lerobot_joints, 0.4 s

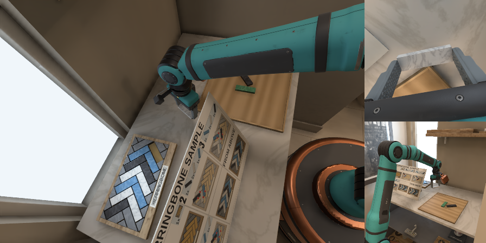R joints 11 15 99 0 67 114, 763 -144 70, -1 0 -100, 82 -58 0, 80. Base. Camera 623 198 649, 22 -43 -88, -97 -21 -14
{"j1.pos": 11.5, "j2.pos": 14.6, "j3.pos": 98.8, "j4.pos": -0.3, "j5.pos": 66.7, "j6.pos": 114.0, "grip.pos": 73, "forward.pos": 0.0, "left.pos": 0.0, "turn_left.pos": 0.0}

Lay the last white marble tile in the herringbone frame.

{"j1.pos": 2.8, "j2.pos": 18.8, "j3.pos": 91.8, "j4.pos": 0.2, "j5.pos": 69.1, "j6.pos": 131.5, "grip.pos": 64, "forward.pos": 0.0, "left.pos": 0.0, "turn_left.pos": 0.0}
